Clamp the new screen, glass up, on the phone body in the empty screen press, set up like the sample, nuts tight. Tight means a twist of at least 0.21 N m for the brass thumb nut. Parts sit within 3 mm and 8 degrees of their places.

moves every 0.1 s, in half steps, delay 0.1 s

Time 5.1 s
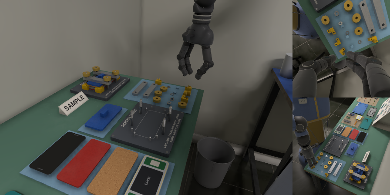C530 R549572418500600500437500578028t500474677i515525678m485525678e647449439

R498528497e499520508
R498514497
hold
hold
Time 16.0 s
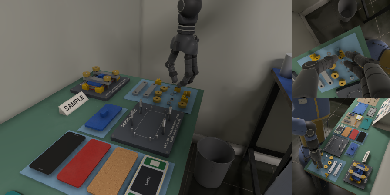C530 R537577418499600500564500423017t500480676i515519678m485519678e632443437

R499498496502500499500
hold
hold
R502504499499504498500
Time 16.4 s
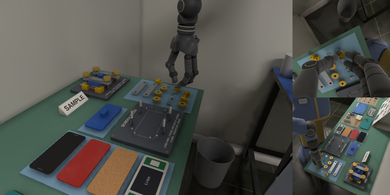C530 R537577417500600500564501423017t500480676i515519678m485519678e632443437

R503510498499506498500
R500516497500504500500
R498520497
R499518498
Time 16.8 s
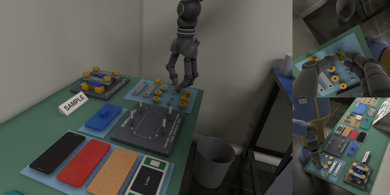C530 R537581417500600500561500421017t500480676i515519678m485519678e631445438

R500514497e498510504
R500506497e501504502
hold
hold
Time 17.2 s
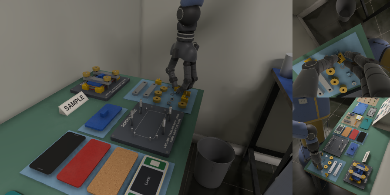C530 R537583418500600500561500421017t500480676i515519678m485519678e630446439

hold
R499498496t500504500i500496500m500495500
Rt500505500i500495500m500494500
Ri500495500
R500496497t500505500i500495500m500494500
R498486494t500499500i500495500m500499499
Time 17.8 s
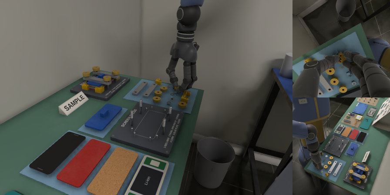C530 R537583417500600500561500421008t500484677i515515678m485514679e630446439

R496476488i500495500m500499499
R490468473500502500500t500504498i500498499m500496498
R486464456t500512496i500496497m500492497
R476464436500504500500t500517494i500492496m500488496e469476488
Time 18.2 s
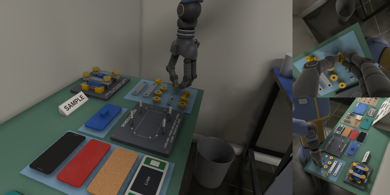C530 R536579415500600500561500421007t500482677i515512679m485513678e630444438

R468466417500506500500t500515494i500490496e454476486
R465468400499508498500i500490496m500487495e441478486
R462466387499510498500e430476481
R459464380500512500500e424474476
